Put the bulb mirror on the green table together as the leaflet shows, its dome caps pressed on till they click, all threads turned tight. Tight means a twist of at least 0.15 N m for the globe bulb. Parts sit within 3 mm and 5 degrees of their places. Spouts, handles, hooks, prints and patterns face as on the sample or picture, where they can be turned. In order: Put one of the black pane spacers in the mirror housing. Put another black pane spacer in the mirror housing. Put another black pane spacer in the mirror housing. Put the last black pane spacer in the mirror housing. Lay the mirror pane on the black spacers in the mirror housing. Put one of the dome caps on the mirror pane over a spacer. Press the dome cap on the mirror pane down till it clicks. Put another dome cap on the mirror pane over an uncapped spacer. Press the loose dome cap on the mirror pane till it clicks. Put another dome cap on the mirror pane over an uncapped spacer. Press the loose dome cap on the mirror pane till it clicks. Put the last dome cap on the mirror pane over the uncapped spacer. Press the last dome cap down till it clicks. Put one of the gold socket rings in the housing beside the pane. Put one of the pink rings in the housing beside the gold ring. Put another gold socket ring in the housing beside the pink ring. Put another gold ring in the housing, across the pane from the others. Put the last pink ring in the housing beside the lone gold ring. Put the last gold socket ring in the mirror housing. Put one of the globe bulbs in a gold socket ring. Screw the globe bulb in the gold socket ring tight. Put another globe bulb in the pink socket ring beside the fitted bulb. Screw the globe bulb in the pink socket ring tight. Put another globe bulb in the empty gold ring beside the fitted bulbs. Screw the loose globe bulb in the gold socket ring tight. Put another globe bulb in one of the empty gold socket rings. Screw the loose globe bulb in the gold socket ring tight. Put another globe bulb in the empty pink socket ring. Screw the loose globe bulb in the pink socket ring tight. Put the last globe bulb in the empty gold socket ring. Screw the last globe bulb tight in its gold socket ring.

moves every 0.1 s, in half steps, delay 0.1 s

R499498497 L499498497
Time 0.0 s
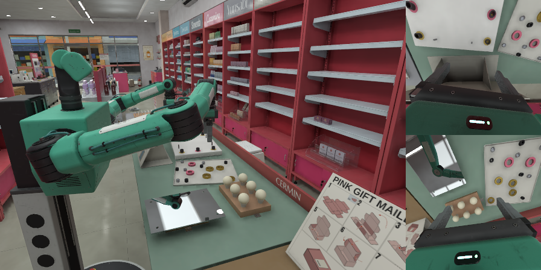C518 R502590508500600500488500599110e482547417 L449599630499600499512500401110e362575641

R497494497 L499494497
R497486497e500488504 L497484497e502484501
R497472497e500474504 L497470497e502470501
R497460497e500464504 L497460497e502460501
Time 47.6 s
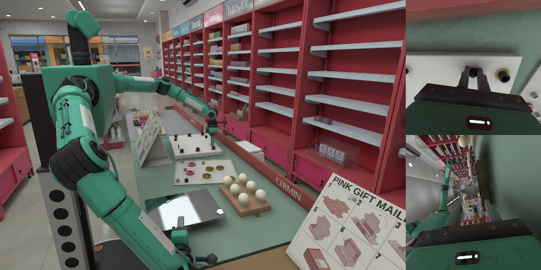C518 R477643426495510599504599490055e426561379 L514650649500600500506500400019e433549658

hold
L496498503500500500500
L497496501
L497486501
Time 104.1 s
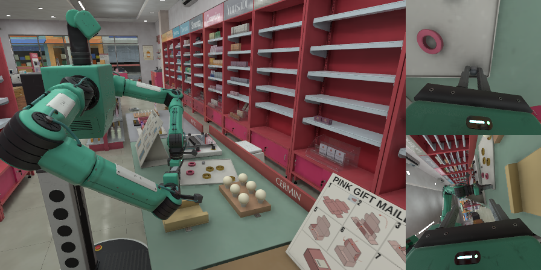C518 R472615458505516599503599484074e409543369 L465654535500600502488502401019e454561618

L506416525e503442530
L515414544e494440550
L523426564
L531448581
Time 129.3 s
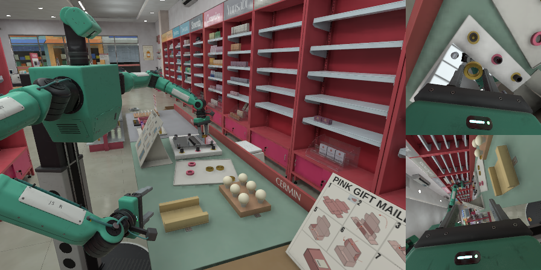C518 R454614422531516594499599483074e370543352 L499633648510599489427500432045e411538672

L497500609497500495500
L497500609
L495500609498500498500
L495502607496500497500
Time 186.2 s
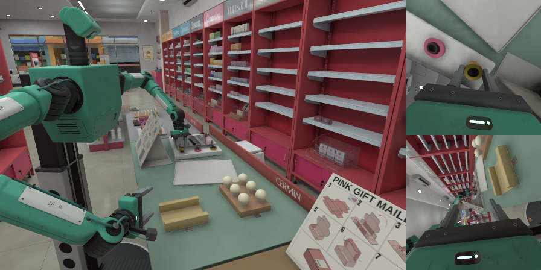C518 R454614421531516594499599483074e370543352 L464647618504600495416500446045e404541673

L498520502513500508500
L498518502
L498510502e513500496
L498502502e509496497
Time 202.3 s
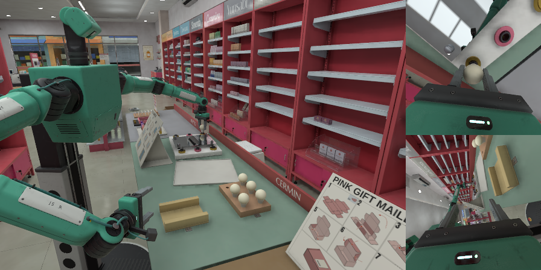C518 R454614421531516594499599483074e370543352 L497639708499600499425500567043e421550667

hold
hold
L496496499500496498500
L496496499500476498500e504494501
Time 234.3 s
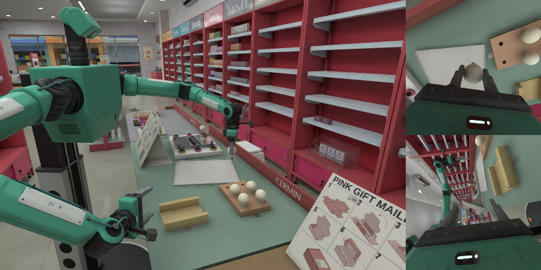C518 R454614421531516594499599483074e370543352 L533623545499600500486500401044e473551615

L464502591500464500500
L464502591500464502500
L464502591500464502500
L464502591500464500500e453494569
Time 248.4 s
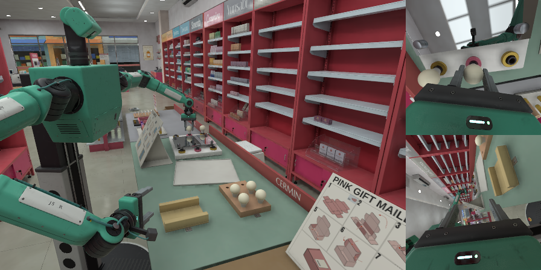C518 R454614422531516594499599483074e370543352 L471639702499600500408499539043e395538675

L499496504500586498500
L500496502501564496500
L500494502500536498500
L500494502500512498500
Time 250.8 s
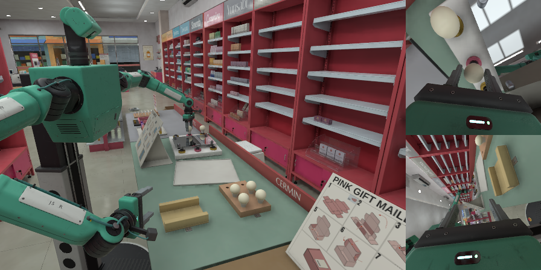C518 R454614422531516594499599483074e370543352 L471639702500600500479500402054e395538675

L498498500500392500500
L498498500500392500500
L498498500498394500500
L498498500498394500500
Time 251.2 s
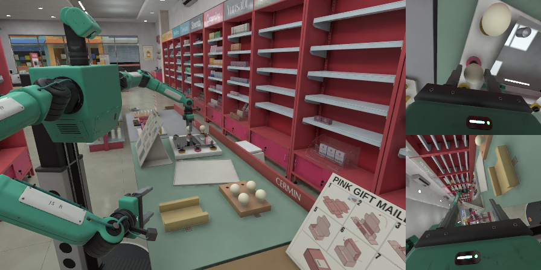C518 R454614422531516594499599483074e370543352 L471639703500600501556500417054e395538675

L498498498500394500500
L498498498500394500500
L498498500500394500500
L498498500498394500500
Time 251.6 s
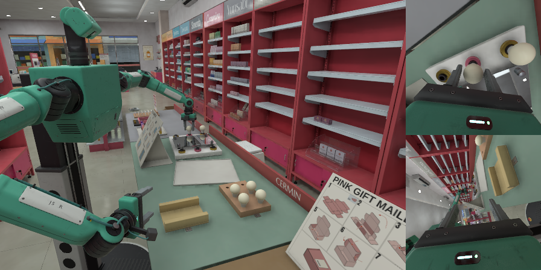C518 R454614422531516594499599483074e370543352 L471639703500600501600500492054e395538675

L496498499498392500500
L496498499500392502500
L498498500500404502500
L500498498500424500500
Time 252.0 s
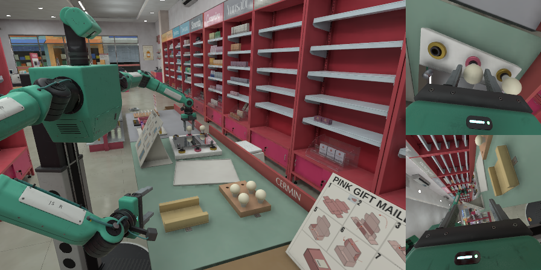C518 R454614422531516594499599483074e370543352 L471639703499600500583501556054e396538675

L498498498500450500495
L498500500500478500500
hold
L498500500
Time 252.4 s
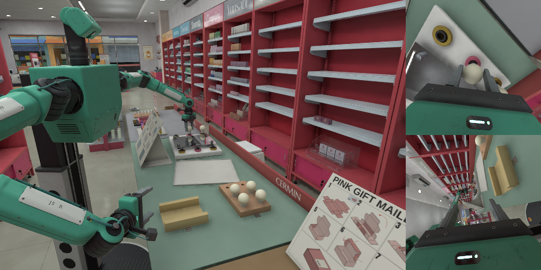C518 R454614422531516594499599483074e370543352 L471639702499600500567501574049e396539675

L498498500500502498495
hold
L498498500500500500495
hold
L498498500500504500495
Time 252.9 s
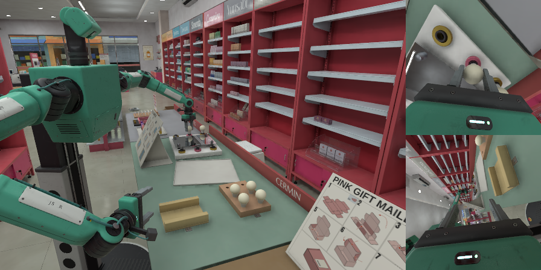C518 R454614422531516594499599483074e370543352 L471640702500600500568500574044e396538675

L498498500500524500500
L498498500500550500500
L498498500500578500500
L498498500500596498500
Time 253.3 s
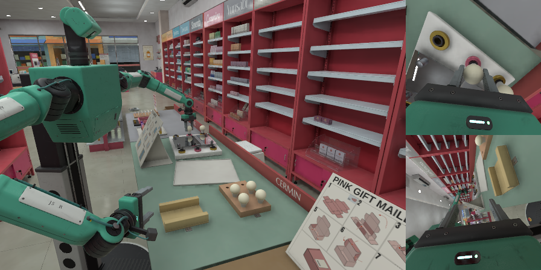C518 R454614422531516594499599483074e370543352 L471640702499600500585500553044e396538675

L498498500500604498500
L498498500502606498500
L498498500502608498500
L498498500500608498500
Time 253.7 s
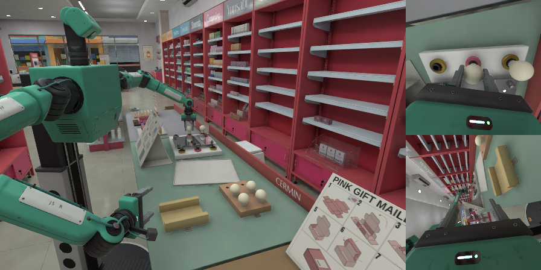C518 R454614422531516594499599483074e370543352 L471640702499600501598501478044e396538675

L498498500500606498500
L498496500500606498500
L498496500500608498500
L498496500500608498500
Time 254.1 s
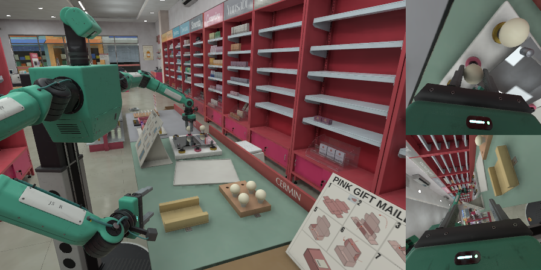C518 R454614422531516594499599483074e370543352 L471640702500600501543501410044e396538675

L498496500500606498500
L498496502500606498500
L498496502500606500500
L498496502500606500500
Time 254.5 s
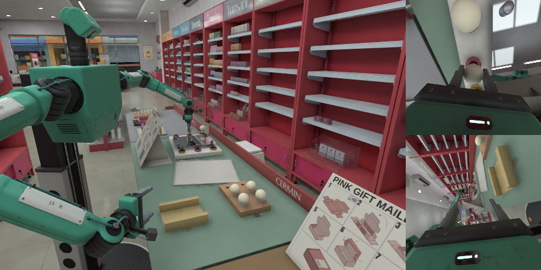C518 R454614422531516594499599483074e370543352 L472640702500600501474501403044e396538675

L498496502500608500500
L498496502500608500500
L498496502500606498500
L498496502500606498500
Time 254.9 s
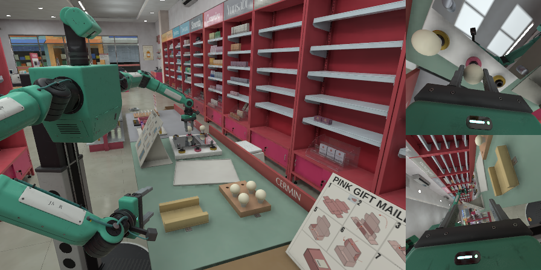C518 R454614422531516594499599483074e370543352 L471640702500600500412500452044e396538675

L498494502500606498500
L498494502500606498500
L498494502502608498500
L498494502502604498500
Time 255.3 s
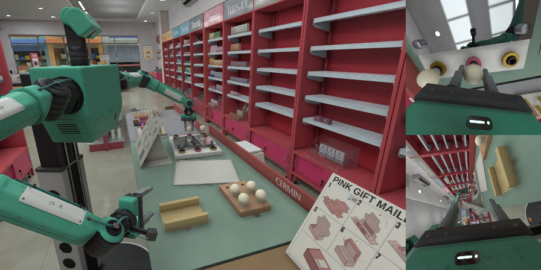C518 R454614422531516594499599483074e370543352 L471640702499600499404500529044e396539675

L500494502500586498500
L500494502500564498500
L500494502500536498500
hold
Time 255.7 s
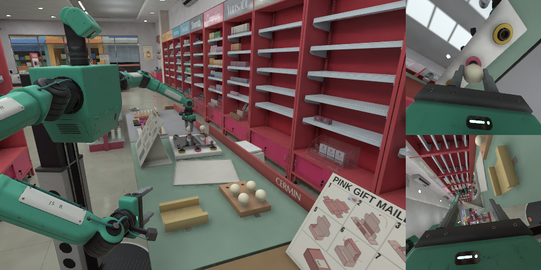C518 R454614422531516594499599483074e370543352 L471640702499600500437499578044e396539675

hold
L500494502500500498510
hold
hold
hold
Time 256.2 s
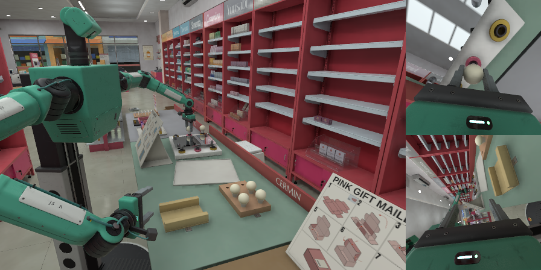C518 R454614422531516594499599483074e370543352 L471640702499600500438499579047e396539675

hold
hold
L498498498500494500500
L498498498500474500500
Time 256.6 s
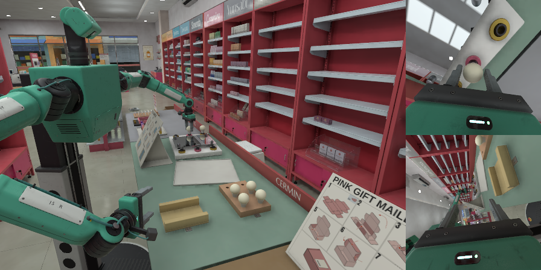C518 R454614422531516594499599483074e370543352 L471640703500600500438500578054e396539675

L498498500500450500500
L498498500500424500500
L498498500498404500500
L498498500498396500500
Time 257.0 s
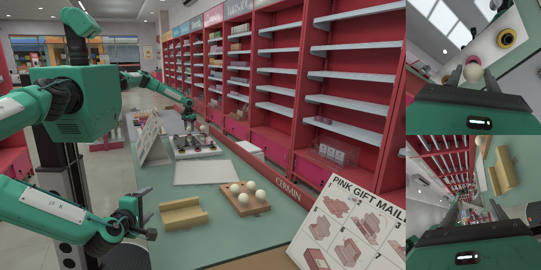C518 R454614422531516594499599483074e370543352 L471640702500600500410500544054e396539675

L498498500500394500500
L498498498500392500500
L498498498500392502500
L496498499500394502500
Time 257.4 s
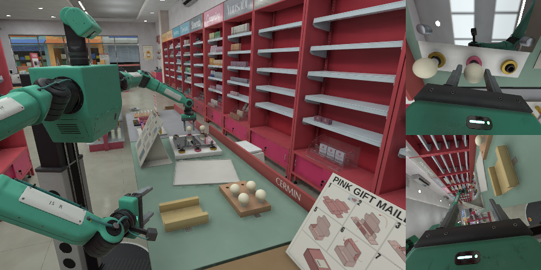C518 R454614422531516594499599483074e370543352 L472640702501600500406500465054e396538675

L496498499500394500500
L498498500500394500500
L498498500500394502500
L498498500498394502500
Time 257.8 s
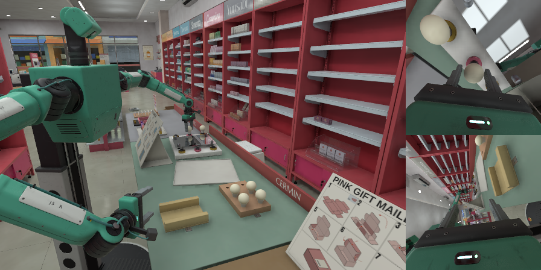C518 R454614422531516594499599483074e370543352 L471640703500600500459500409054e396538675

L498498498500394500500
L498498498500392500500
L498496500500392500500
L498496500500394500500
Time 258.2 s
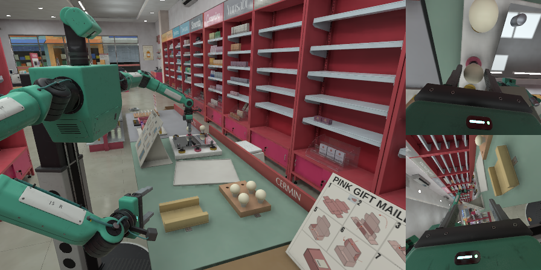C518 R454614422531516594499599483074e370543352 L471640702500600501547501412054e396538675

L498498500500394500500
L498498500498392500500
L498498500498394500500
L498498500500394500500
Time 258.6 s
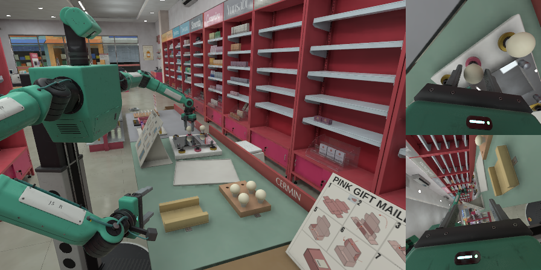C518 R454614422531516594499599483074e370543352 L471640703500600500593500464054e396538675

L498498500500394502500
L498498498500394500500
L498498498500398500500
L496498499500414500500
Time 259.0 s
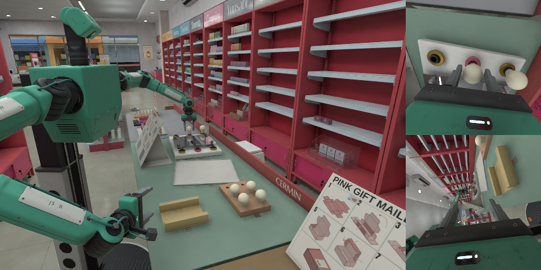C518 R454614422531516594499599483074e370543352 L471640702500600500591500541054e396538675

L498498500500436500495
L498500500500464500500
hold
L498500500500498500500
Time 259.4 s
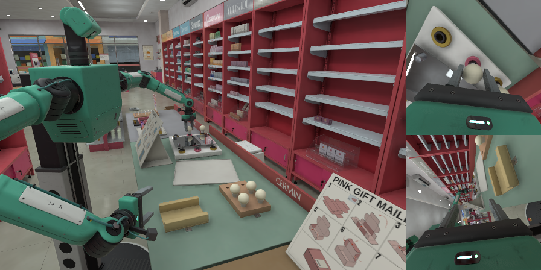C518 R454614422531516594499599483074e370543352 L471640702499600500568500573049e396539675

L498498500500500500495
hold
L500498500500500498495
hold
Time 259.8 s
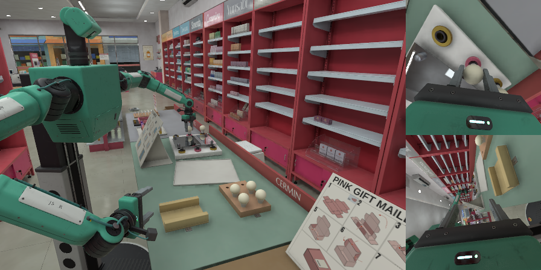C518 R454614422531516594499599483074e370543352 L471640702499600500568500574044e396539675

L500498500500504500495
L500498500500526500500
L500498500500550498500
L500498500500576498500
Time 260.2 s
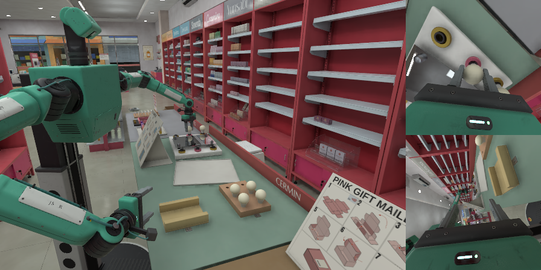C518 R454614422531516594499599483074e370543352 L471640702499600500580501560044e396539675

L498498500500598498500
L498498500500606498500
L498498500500606498500
L498496500500606498500
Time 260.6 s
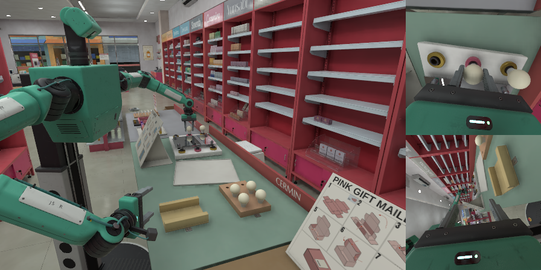C518 R454614422531516594499599483074e370543352 L471640702499600500599501488044e396539675

L498496500500608498500
L498496500500608498500
L498496500501606496500
L498496500498606498500
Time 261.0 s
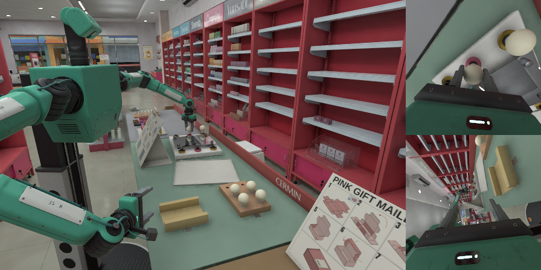C518 R454614422531516594499599483074e370543352 L472640702499600501560501420044e396539675

L498496500498608498500
L498496500500608498500
L496496499500606498500
L496496501500606500500
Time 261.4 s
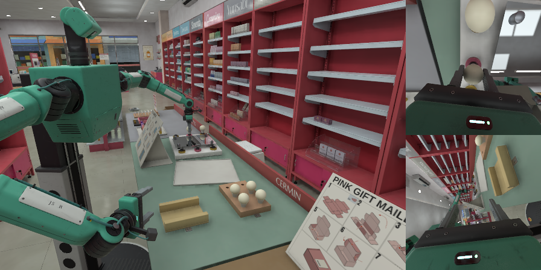C518 R454614422531516594499599483074e370543352 L472640702500600501494501400044e396539675

L496496501500608500500
L496496501500606500500
L498496502500606500500
L498494502500606498500
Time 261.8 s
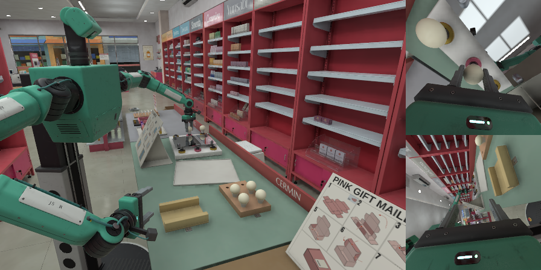C518 R454614422531516594499599483074e370543352 L472641702500600500418500443044e396539675

L497494504500608498500
L497494504502606498500
L497494504502606498500
L497494504500606498500
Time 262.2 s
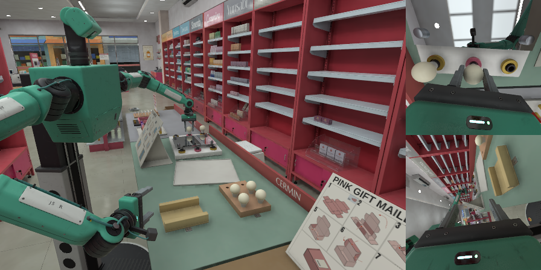C518 R454614422531516594499599483074e370543352 L471641702499600500400499510044e396539675

L499494504500604498500
L499494504501588496500
L500494502501566496500
L498494500500538498500
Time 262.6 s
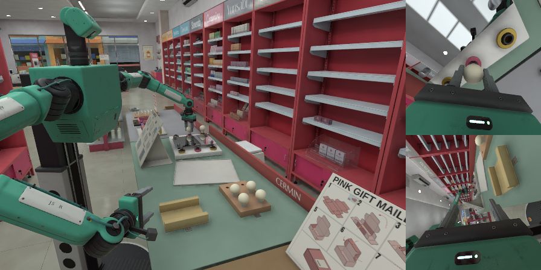C518 R454614422531516594499599483074e370543352 L472641702500600500429500571045e396539675

hold
L496494499500504500500
L496494499500502500505
hold
